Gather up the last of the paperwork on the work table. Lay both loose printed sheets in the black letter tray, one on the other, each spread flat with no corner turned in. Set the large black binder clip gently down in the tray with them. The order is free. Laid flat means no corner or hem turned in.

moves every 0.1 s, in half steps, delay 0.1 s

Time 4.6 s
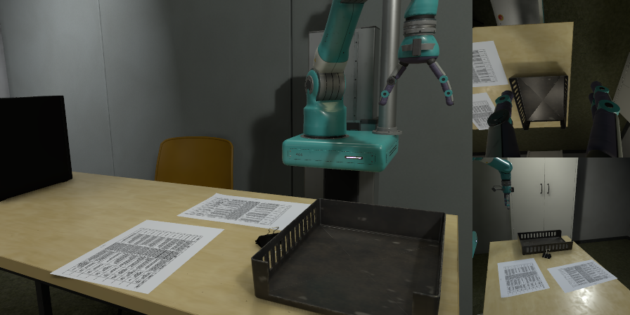C511 R586512456500600500588500452106t500437622i510562623m490562623e571441518

hold
R487504506
R470512515
R447520526
R430528535
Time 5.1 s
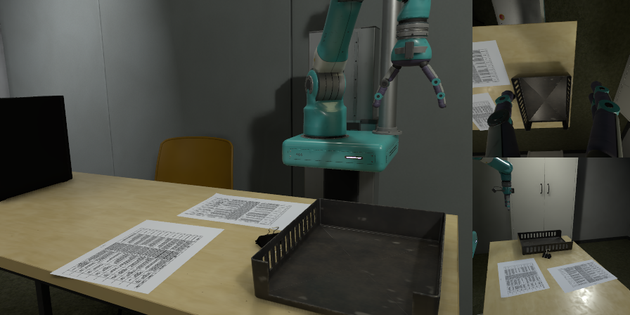C511 R583513457500600500588500452106t500437622i510562623m490562623e569440520

R417532541
R412534545500498500500
R409536545
R410536544
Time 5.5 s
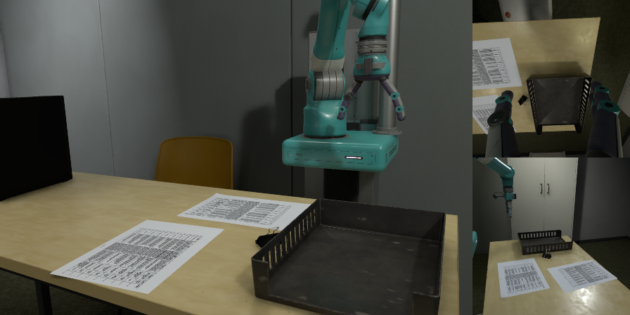C511 R563521466501600500588499453106t500437622i510562623m490562623e563437526

R410536544
R410536544501498503500
R409534545
R409534545
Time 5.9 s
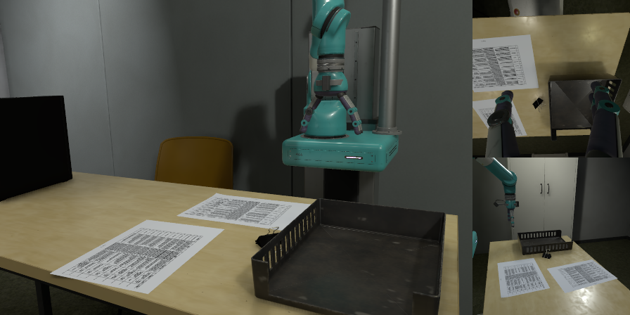C511 R544529476501600500589499454106t500437622i510562623m490562623e556435529

R408536543502498501500
R408536543
R410538544
R410538544
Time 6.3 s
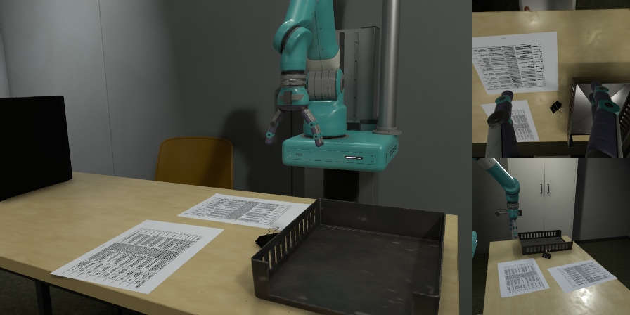C511 R525536485501600500589499455106t500437622i510562623m490562623e548436530

R414544541501498503500
R419552537
R431558533
R445558525
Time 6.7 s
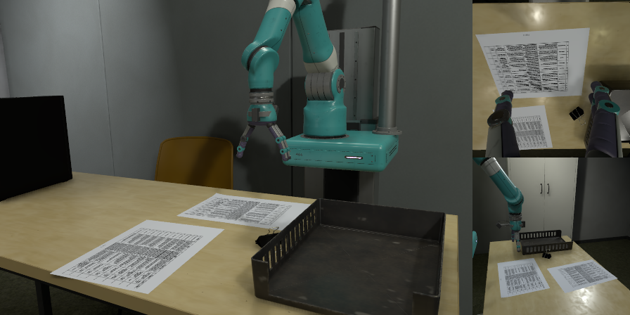C511 R507546494501600500590500455106t500437622i510562623m490562623e537440528

R459552517
R472542511
R484526507
R493514503
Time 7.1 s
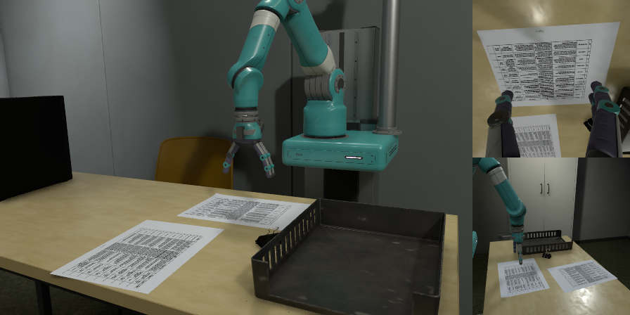C511 R499557498500600500590500456106t500437622i510562623m490562623e528446524

hold
R500502500
hold
hold
R500516500
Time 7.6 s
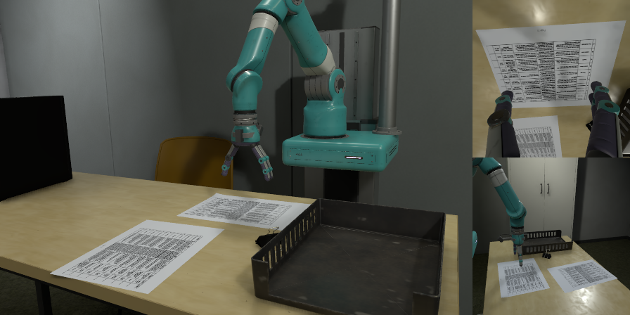C511 R499558498500600500590500456106t500437622i510562623m490562623e526447524

R499534497
R499548497
R499556497500498500500
R499556497
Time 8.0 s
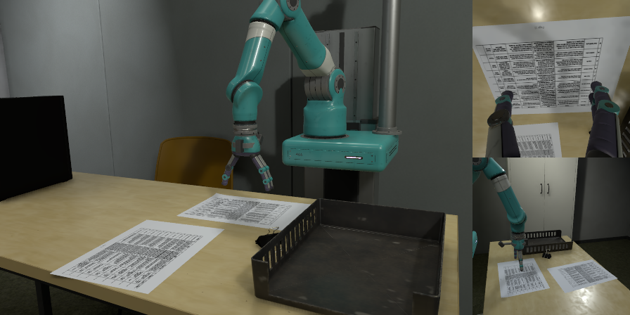C511 R499566498500600501590500456106t500437622i510562623m490562623e523451521

R499552497
R500544500
R500534500
R500526500
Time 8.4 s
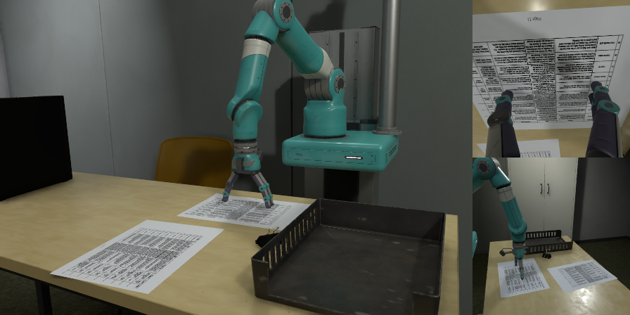C511 R499576497500600501590500456106t500437622i510562623m490562623e519459516

R500518500
R500510500
hold
hold
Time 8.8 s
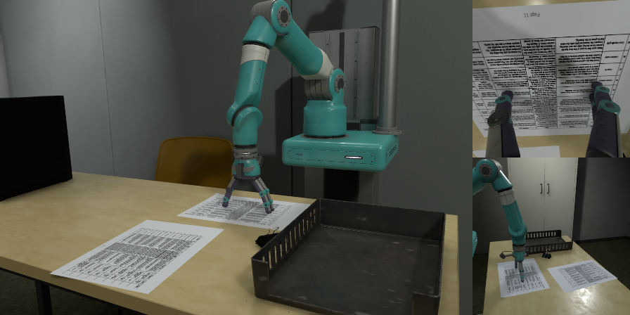C511 R498579497500600500590500456106t500437622i510563623m490563623e517462515

Ri500497500m500498500
Ri500487504m500487504
Rt500499498i500486504
Rt500507502i500485504m500486504
Rt500508503m500482504
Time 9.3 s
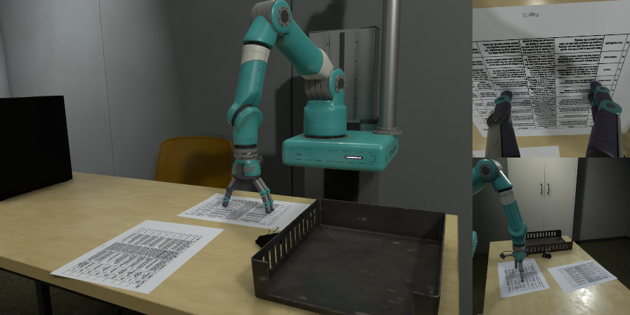C511 R499579497501600500590500456106t500436622i510561623m490560624e517462515

Rt500511503i500487503m500481504
Ri500487503m500481504
Rt500508502i500488502m500481503
Rt500508501m500481502
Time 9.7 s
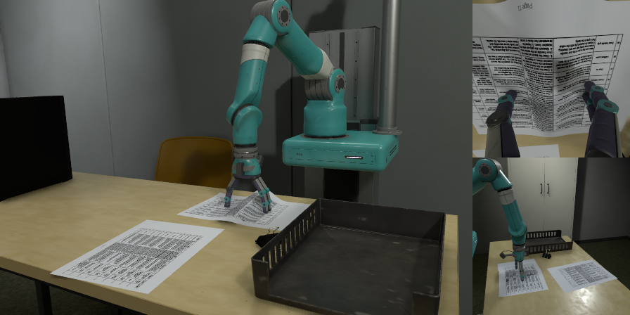C511 R499578497501600499590499456096t500443624i510553625m490553626e517461515

Rt500508501i500490500m500481502
Rt500508501i500491500m500489501
Rt500509501i500491500m500491500
Rt500509501i500491500m500492500
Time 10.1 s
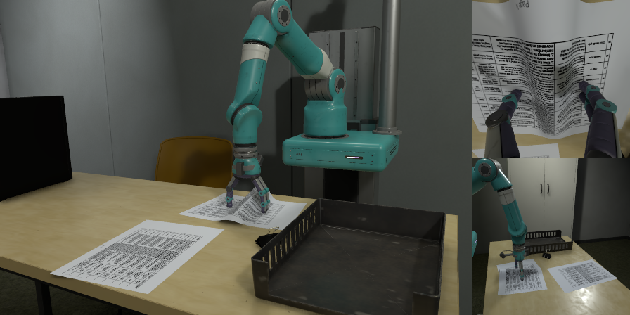C511 R499578497501600499590499456084t500449624i510545626m490549626e517461515

Rt500509500i500491499m500492500
R499510502502500501500t500510500i500491499m500491500
Rt500510500i500491499m500491500
Rt500511499i500491499m500490500
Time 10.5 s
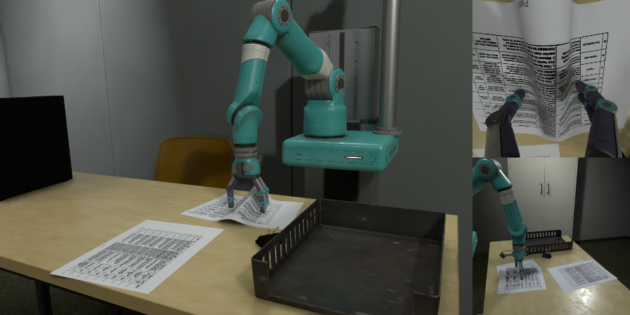C511 R499578497501600499590499456075t500454624i510540625m490546625e517461515

Rt500511499i500492499m500490500
Rt500511498m500490499
Rm500490499
Rm500490499
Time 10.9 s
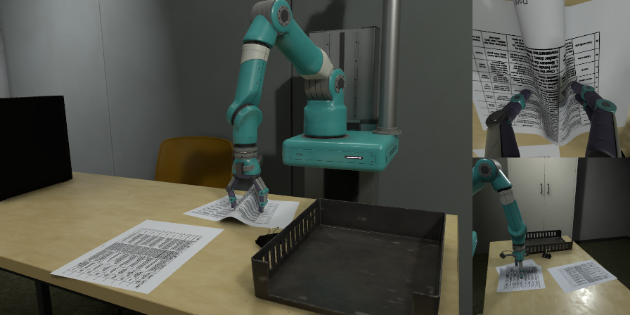C511 R499578497500600499590499456060t500463623i510534624m490541624e517461515

Rm500490499
hold
hold
hold
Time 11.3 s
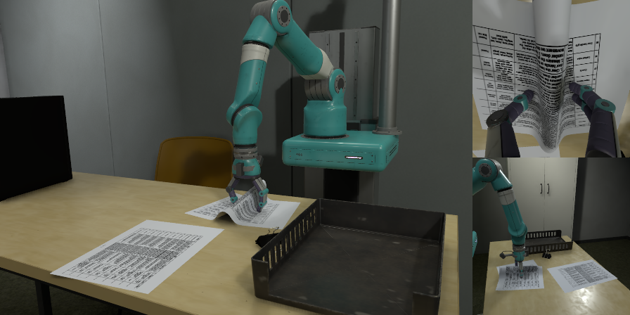C511 R499579497501600500590499456052t500467622i510532623m490536623e517461515

hold
hold
R500502500
R500498500
R500490500
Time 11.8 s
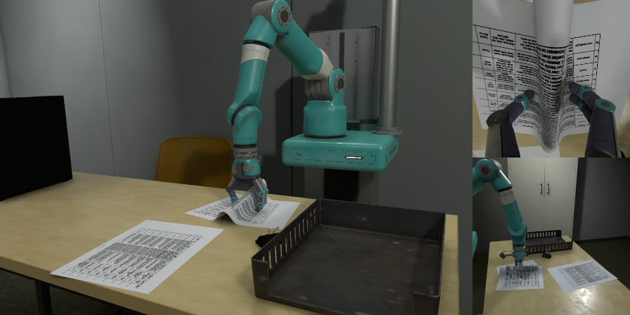C511 R499579497501600500590499456050t500468622i510531623m490532623e517461515

R500480500
R500470500
R500462500
R500458500
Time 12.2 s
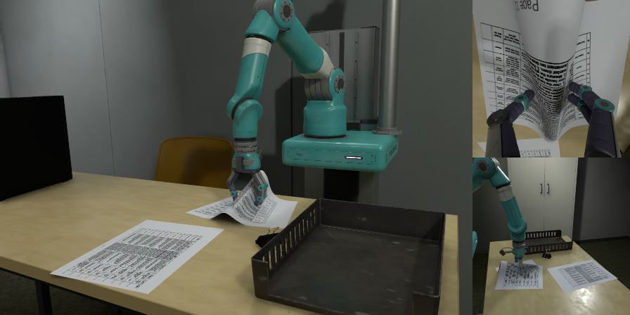C511 R499574497500600500590500456048t500468622i510531623m490531623e519458516

R500458500
R500464500
R499472502
R500484500
